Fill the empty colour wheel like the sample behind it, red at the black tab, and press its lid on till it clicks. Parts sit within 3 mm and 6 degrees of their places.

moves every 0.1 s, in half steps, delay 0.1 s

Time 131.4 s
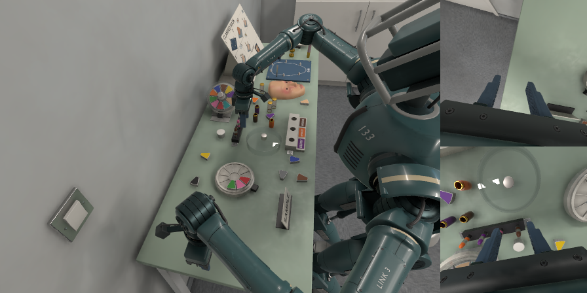C547 R512679453500600500474500404048e572611491 L479666314500600500526500596047e533625263

R534500617e571516542
R533502618e572518537
R532500621e565516529
R533500618500502500500e557516523
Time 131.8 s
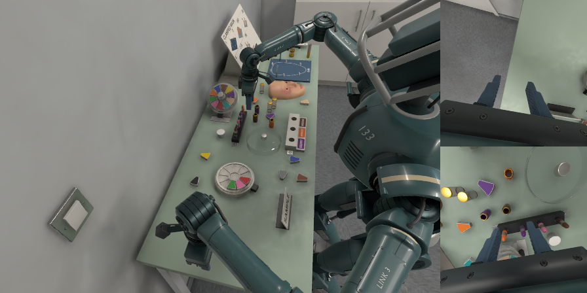C547 R519679480500600500473500404048e588614501 L479666314500600500526500596047e533625263

R533502615
R532506611
R530512602503500500500
R519522570
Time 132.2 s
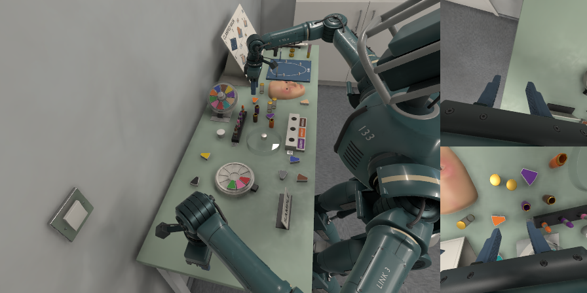C547 R526680505500600499472499404048e600618505 L479666314500600500526500596047e533625263

R511530538
R504522515502500499500
hold
hold
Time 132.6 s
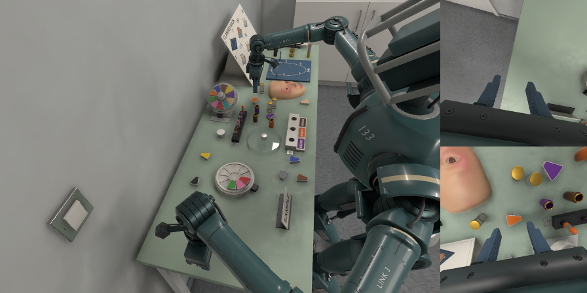C547 R528685513500600500472500404048e603621506 L479666314500600500526500596047e533625263

hold
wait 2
R497498500
hold
hold
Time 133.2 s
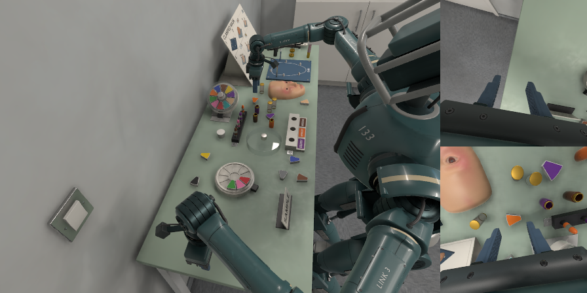C547 R528685513500600500472500404048e602621506 L479666314500600500526500596047e533625263

hold
R501522502
R501544502
R503560503
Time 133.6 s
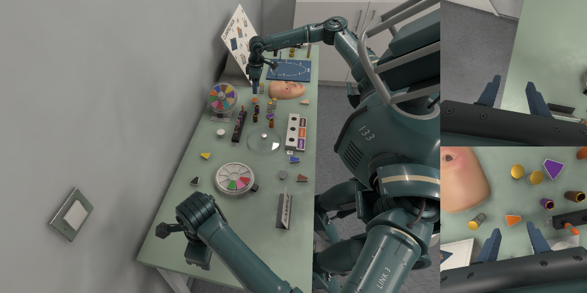C547 R528688513500600500472500404048e602621506 L479666314500600500526500596047e533625263

R501562502e492510499
R503558500
R500546500
R500528500
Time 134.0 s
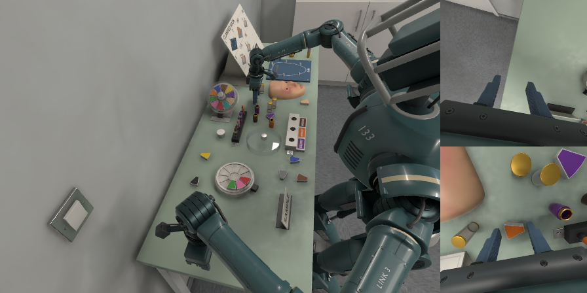C547 R528701513500600500472500404048e600624506 L479666314500600500526500596047e533625263

R500510500
hold
hold
R500500500500500500485
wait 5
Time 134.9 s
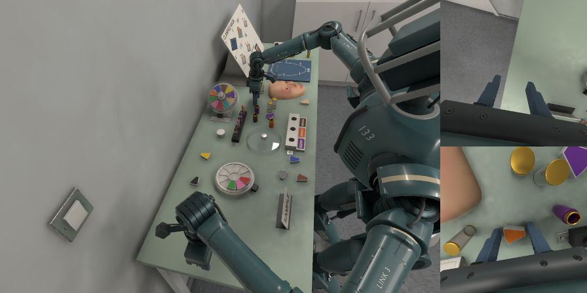C547 R528703513500600500472500404048e599625506 L479666314500600500526500596047e533625263

hold
hold
hold
R500500500500500500493
R500500500500500500504
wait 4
R500478500
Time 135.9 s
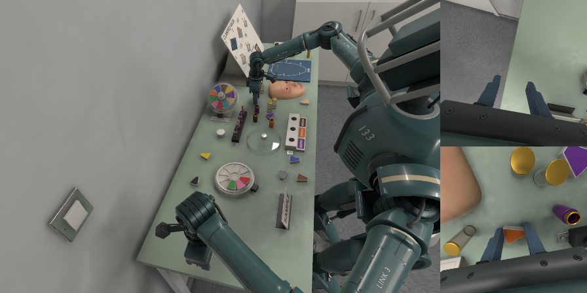C547 R528703513500600500472500404037e599625506 L479666314500600500526500596047e533625263

R499452498
R495426491
R492410478
R483412451500490500500
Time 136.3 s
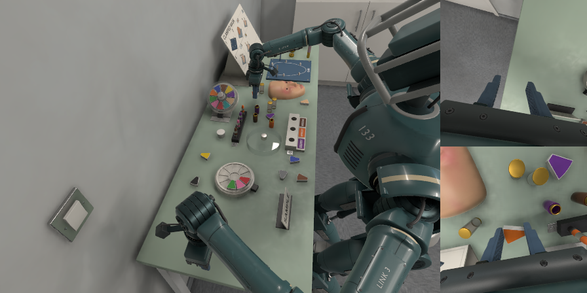C547 R527691512500600500472500404037e601623506 L479666314500600500526500596047e533625263

R475428425500478500500e480468491
R467454403502458499500e463470486
R462480391502442499500e452476483
R460496385503428500500e444480479
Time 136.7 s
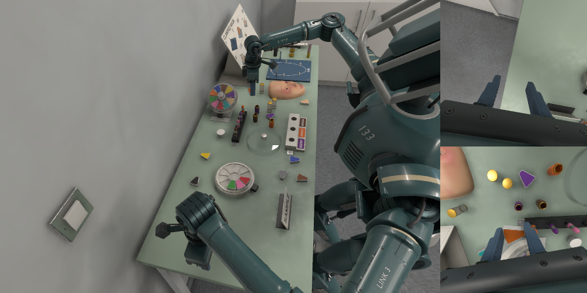C547 R522677494500600502496502400037e597616504 L479666314500600500526500596047e533625263

R460500385503420500500e440482474
R461500387503418500500
R461500387503418503500
R461500387501420504500
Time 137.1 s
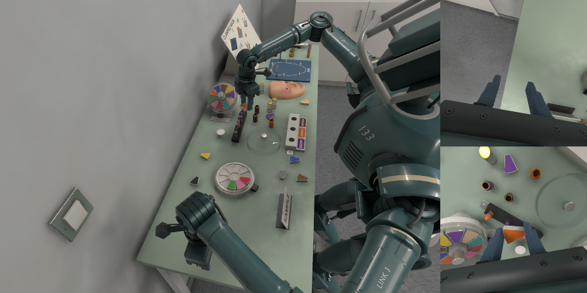C547 R513677469498600504554505416037e584612499 L479666314500600500526500596047e533625263

R460500385501418504500
R461500387503420503500e432492449
R460498385501418504500e433494444
R460498385500418503500e436502441
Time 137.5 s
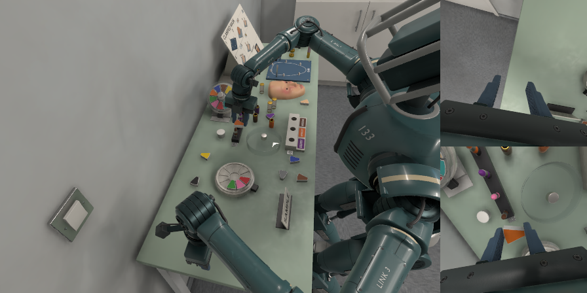C547 R505677443493600503593508464037e569611489 L479666314500600500526500596047e533625263

R462500384500418503500e438508437
R460500385499420506500e443510433
R460500385499420506500e446514428
R462504384498428504500e448518421
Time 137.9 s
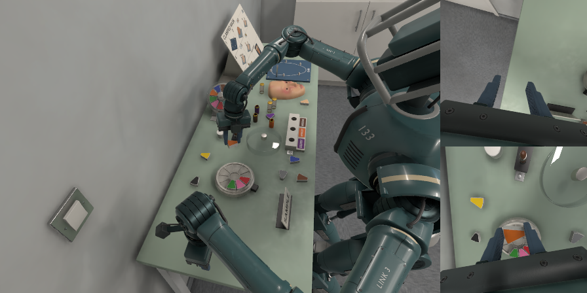C547 R496677417490599498596510526037e555612474 L479666314500600500526500596047e533625263

R464514390498440504500e453520417
R471538408498458504500
R477558428498476501500
R487562462498490501500
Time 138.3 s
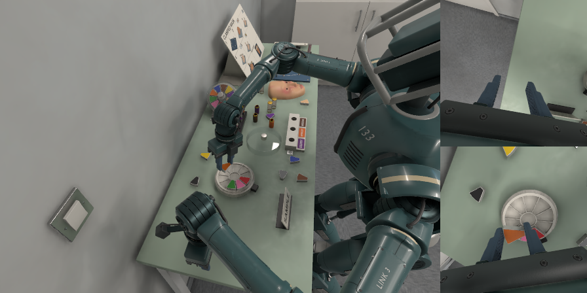C547 R489683394490599493578512561037e544617457 L479666314500600500526500596047e532626263

R495550491
R500528503
R501510502
hold
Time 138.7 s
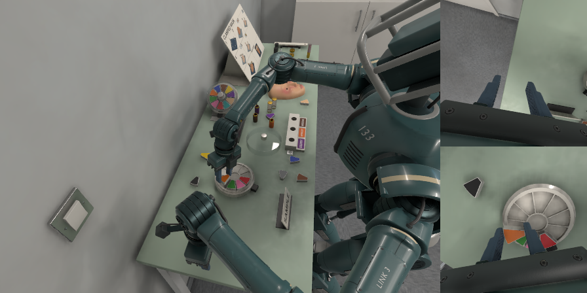C547 R488692391490599492577513563037e541624452 L479666314500600500526500596047e533626263

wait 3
R501502502
R500506500502498499500
R500510500
R502510499
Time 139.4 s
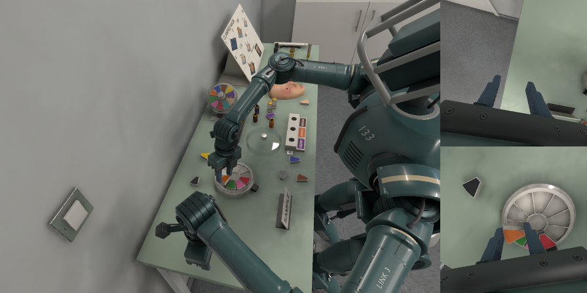C547 R488693391491599492576512563037e541624452 L479666314500600500526500596047e533626263

R502510499
R500512500
R500512500
R500512500
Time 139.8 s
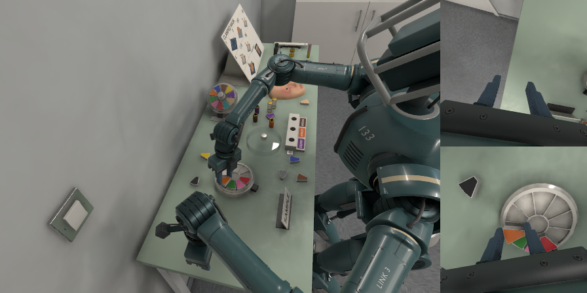C547 R488695391491599492576512564037e541625451 L479666314500600500526500596047e533626263

R501508502
R504504505
R504502505503500497500
R501504502508500491500
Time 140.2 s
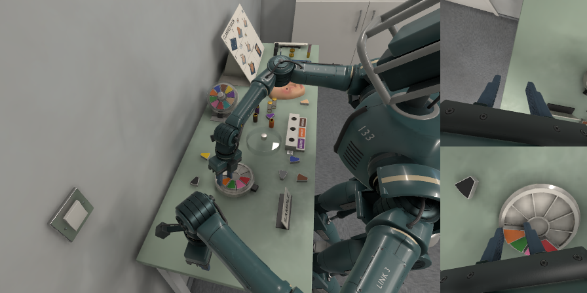C547 R488697392491599492576512564037e541626452 L479666314500600500526500596047e533626263

R499506498511500488500
R499506498511500488500
R500504500506500492500
hold
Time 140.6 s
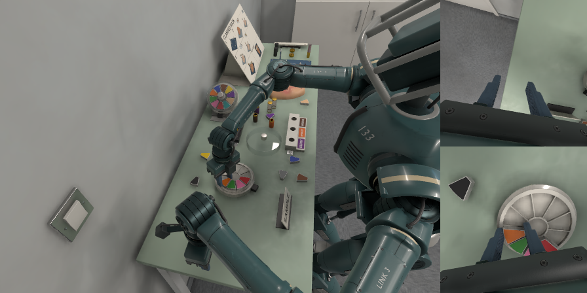C547 R488698392499600499577502564037e540627446 L479666314500600500526500596047e533626263

hold
hold
hold
R500502500502500499511
hold
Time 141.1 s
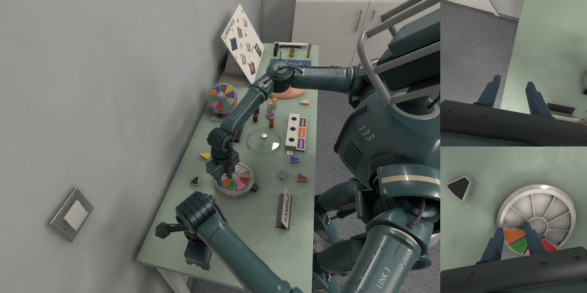C547 R488698392500600500577500564037e539628445 L479666314500600500526500596047e533626263

hold
hold
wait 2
R500478500
R503452500
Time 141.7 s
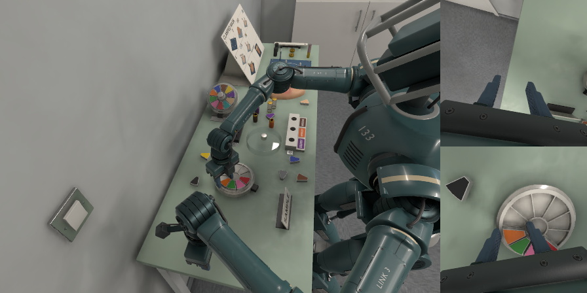C547 R488698392500600501577499564048e539628444 L479666314500600500526500596047e533626263

R516430507500504500500
R537420514498510501500
R567436525497522500500
R596460535499536498500
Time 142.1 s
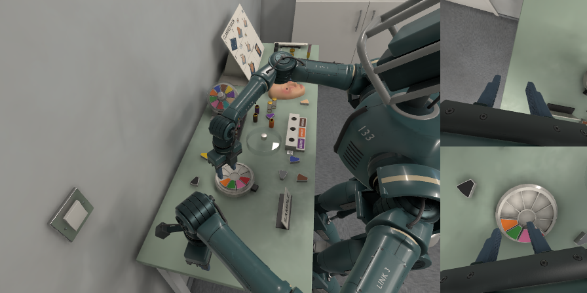C547 R492684393500600500579500562048e541619450 L479666314500600500526500596047e533626263

R610482539500544497500e542460579
R613496539499546498500e545464574
R616502540499548498500
R616502540500548497500
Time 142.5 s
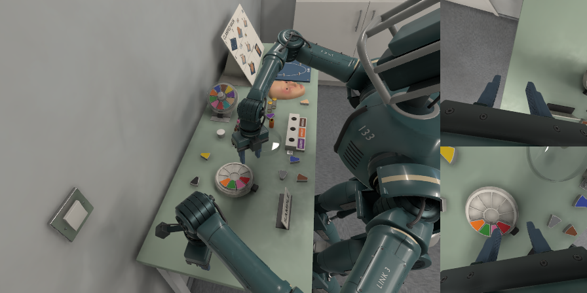C547 R515679402499600500594501535048e550610467 L479666314500600500526499596047e533625263

R616500540500550497500
R614502541499548498500
R610508539499542498500e556486552
R599514535500532497500e547492542
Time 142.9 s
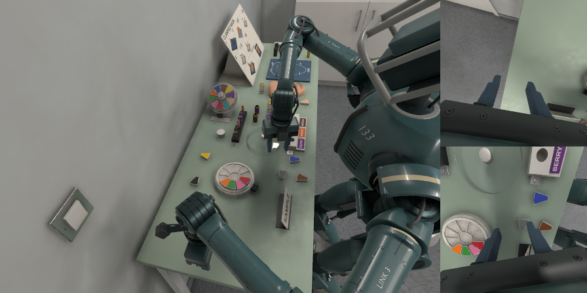C547 R540679411499600500600501499048e562606481 L479666314500600500526500596047e533625263

R567524522500520497500e527504530
R536530512
R514520504500502497500
hold
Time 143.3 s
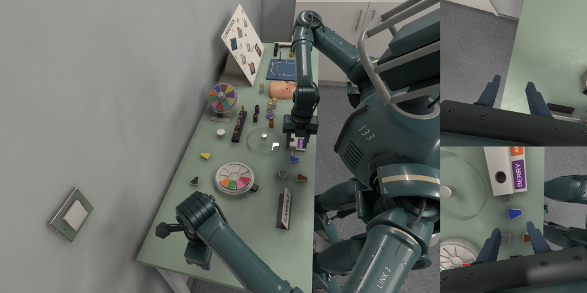C547 R555684416499600500599501483048e569606487 L479666314500600500526500596047e533625263

R500502500
hold
R501504502
R504520507
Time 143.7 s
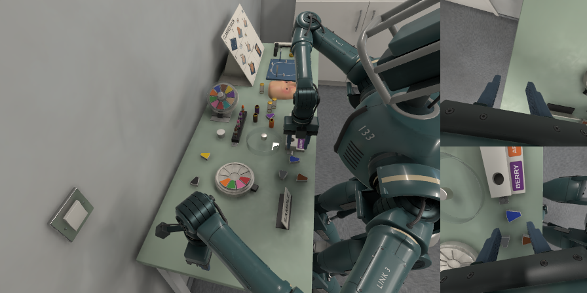C547 R556685416500600500599500483048e568607487 L479666314500600500526500596047e533625263

R506542513500502500500
R505558509
R503566503
R500560500e481532495
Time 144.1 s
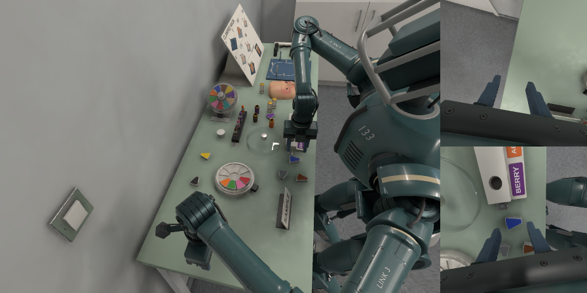C547 R557693418500600500598500482048e567612488 L479666314500600500526500596047e533625263

R501550502e485526494
R500530500e490514498
R500512500
hold
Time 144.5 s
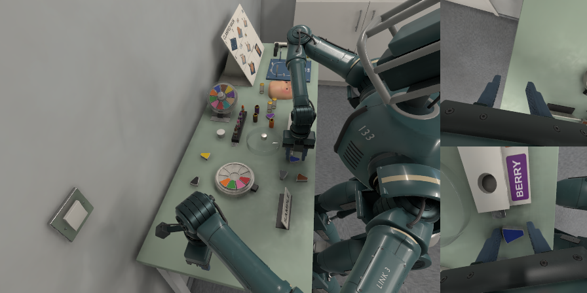C547 R557704418500600500598500482048e564618487 L479666314500600500526500596047e533625263

hold
R500498500500500500485
hold
hold
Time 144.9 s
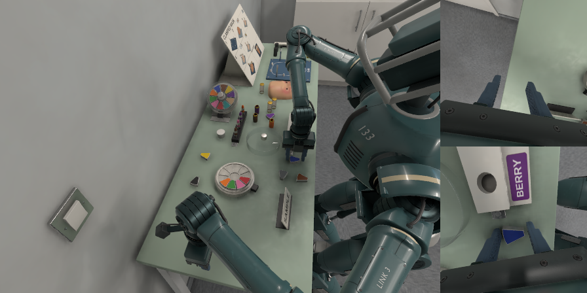C547 R556704418500600500598500482043e564618487 L479666314500600500526500596047e533625263

hold
hold
R500500500500500500493
R500500500500500500504
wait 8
R501480502
R500454500
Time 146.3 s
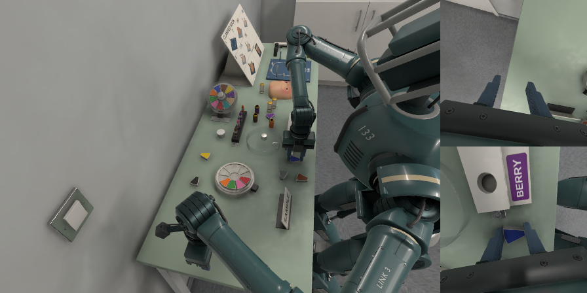C547 R557704418500600500598500482037e564618487 L479666314500600500526500596047e533625263

R492428496
R478410495
R451412488501498502500
R424426480500496503500e492460475
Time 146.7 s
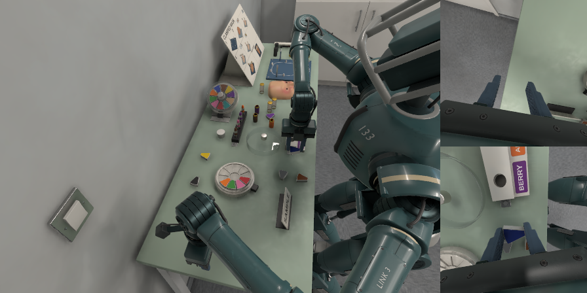C547 R553687418500600500598500482037e568610488 L479666314500600500526500596047e533625263

R402454472501490504500
R389478469501488507500
R385494468501486507500
R384502469501486507500
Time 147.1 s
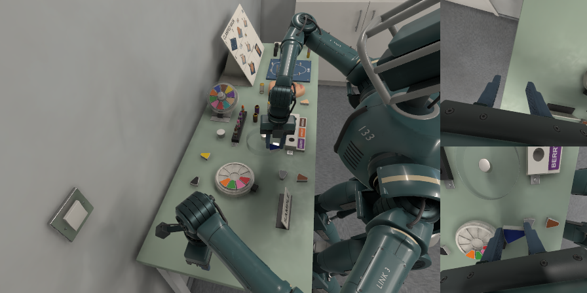C547 R532677411497600500599503489037e562605480 L479666314500600500526500596047e533625263

R380502467500486510500e453512443
R384502469500486510500e456512440
R382508467500486510500
R386518469499488508500
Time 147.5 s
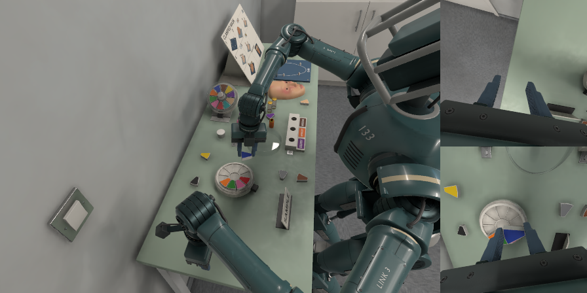C547 R506677404492600500600508500037e552608468 L479666314500600500526500596047e533625263

R403540474501490507500
R425560481502494506500
R460562492501496504500
R487552497
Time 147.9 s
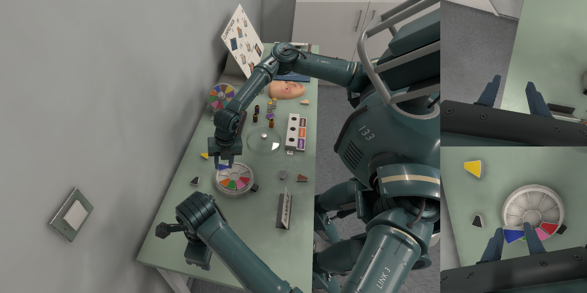C547 R487687398489599499599511507037e543617454 L479666314500600500526500596047e533625263

R498532501
hold
hold
hold
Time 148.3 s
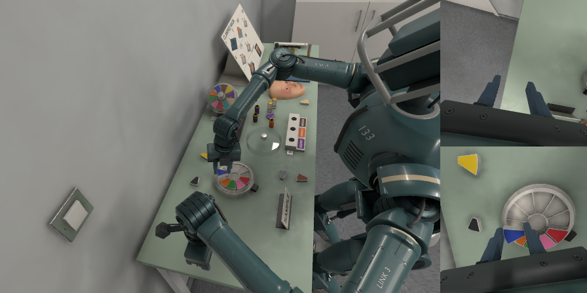C547 R486692398488599499599512507037e542621453 L479666314500600500526500596047e533625263

R502502499
R500508497
R500512497
R499510498
R500510500
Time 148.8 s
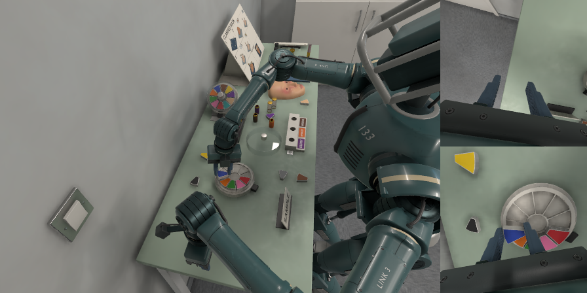C547 R486694398488599499599512507037e542622453 L479666314500600500526500596047e533625263

R500510500
R500512500
R500512500
R500510500
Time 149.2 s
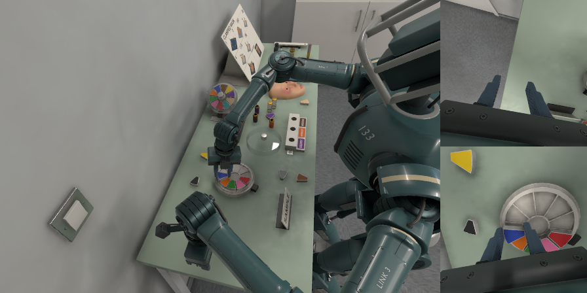C547 R486696398488599499599512507037e542623453 L479666314500600500526500596047e533625263

R503504500
R506502501500500497500
R503504500501500489500
R500506500502500483500
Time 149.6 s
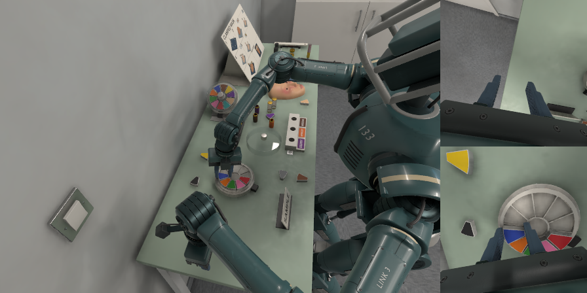C547 R487697398490599499599510507037e542624453 L479666314500600500526500596047e533625263

R499506498500500484500
R502504499501500489500
R502504499
hold
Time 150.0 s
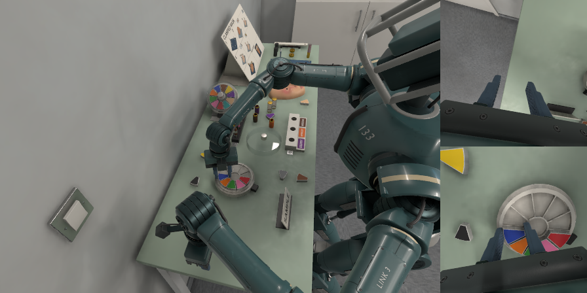C547 R487698398500600500600500507037e540626448 L479666314500600500526500596047e533625263

hold
R500500500
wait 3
R500500500500500500511
hold
hold
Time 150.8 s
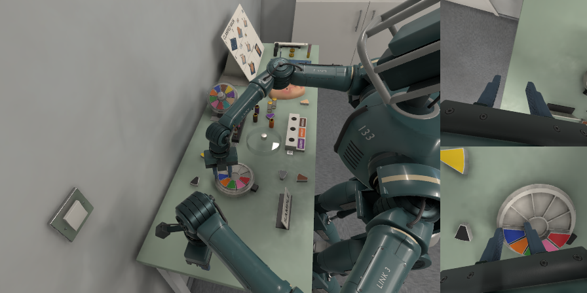C547 R487698398500600500600500507043e540626448 L479666314500600500526500596047e533625263

hold
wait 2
R500478500
R504454499
R523430497500502500500
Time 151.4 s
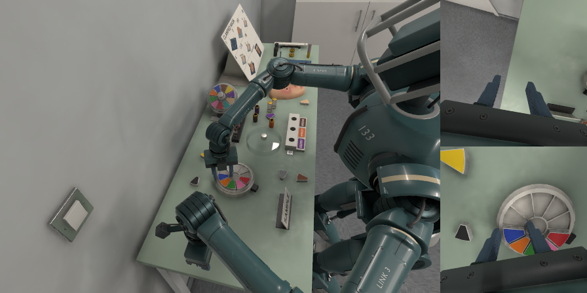C547 R487696398500600500600500507048e540625448 L479666314500600500526500596047e533625263

R547420495499506498500
R579440495499514498500
R609466493499520498500
R621486493499524498500
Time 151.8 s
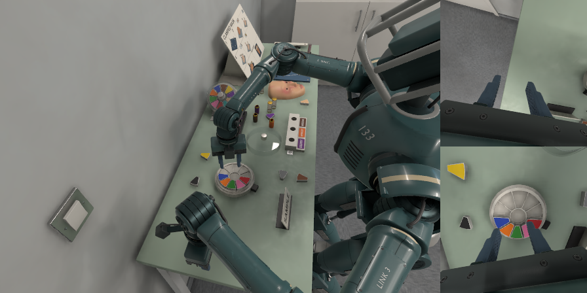C547 R497681397500600500600500502048e544615455 L479666314500600500526500596047e533625263

R624494494499526498500e529464541
R629498493499528498500
R626502492500526497500
R627504491500526497500
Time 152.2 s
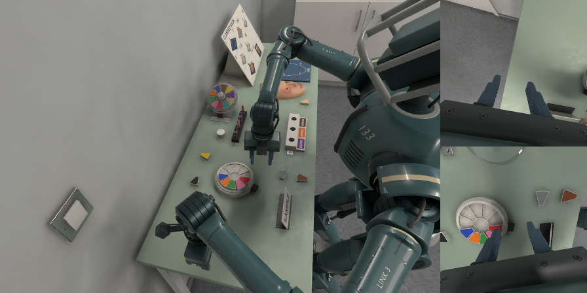C547 R525679396500600500598500483048e550607465 L479666314500600500526500596047e533625263

R625508491499526498500e514474504
R616524493499522498500e504482492
R597540495500516497500e490498482
R559550496500510497500e482514478
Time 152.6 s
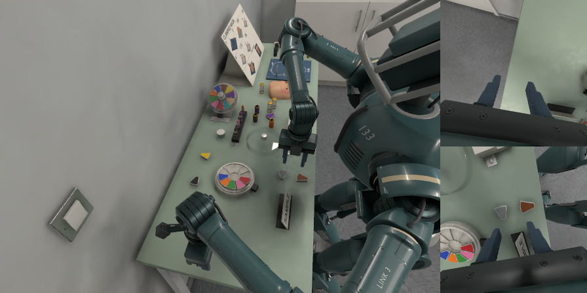C547 R551682395499600500594501465048e553602466 L479666314500600500526500596047e533625263

R522550498e483522486
R504530499
hold
hold
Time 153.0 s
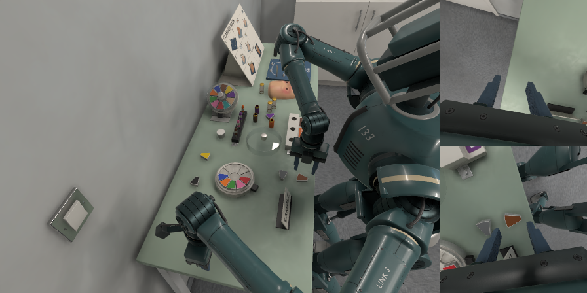C547 R559691394500600500592500461048e550605462 L479666314500600500526500596047e533625263

hold
hold
R500500500
hold
R497500500
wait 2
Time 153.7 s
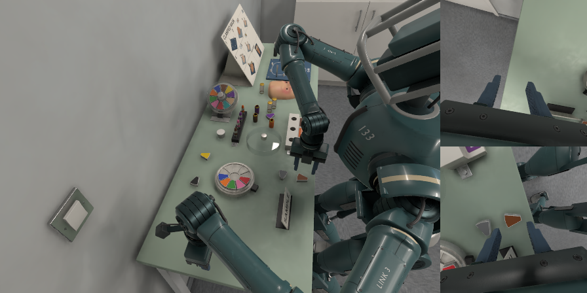C547 R559691394500600500592500461048e550606462 L479666314500600500526500596047e533625263

hold
R504524505
R506548511
R505556509
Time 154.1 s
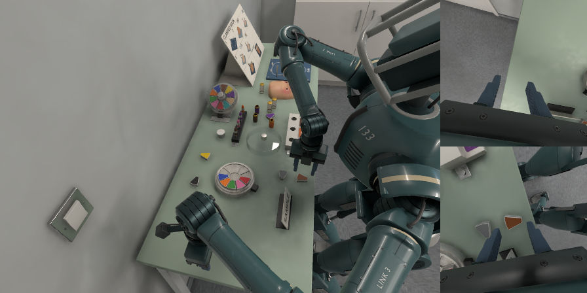C547 R559695395500600500592500461048e549607462 L479666314500600500526500596047e533625263

R504550505
R501532502
R500514500
hold
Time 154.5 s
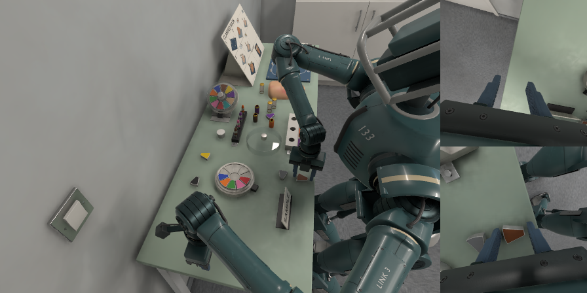C547 R559704396500600500592500461048e547614461 L479666314500600500526500596047e533625263

hold
R500500500500500500485
hold
hold
hold
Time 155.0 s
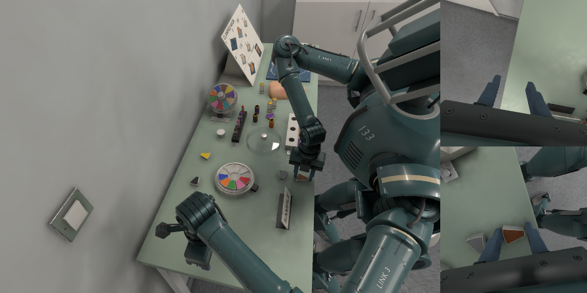C547 R559704396500600500592500461038e546614461 L479666314500600500526500596047e533625263

hold
R500500500500500500493
R500500500500500500504
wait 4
R500478500
R497454500
R490430500e524450517
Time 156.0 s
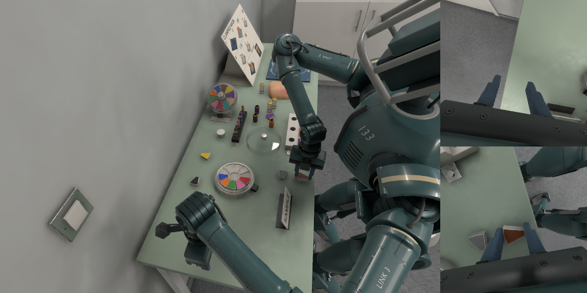C547 R559701396500600500592500461037e547613462 L479666314500600500526500596047e533625263

R480414501
R453412505501502502500
R425424510501504502500
R404452512501506504500
